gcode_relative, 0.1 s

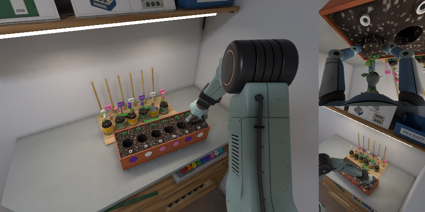R 513 -302 981, 42 -13 -90, 69 69 23, 46, tips 0 -34 147, 29 17 146, -21 12 145. Base. Camera 45 169 1574, 68 -37 -63, -48 -88 0

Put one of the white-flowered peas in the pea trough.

G91 G1 X0.0 Y-0.2 Z-0.8 A0.0 B0.0 C0.0 S30.9
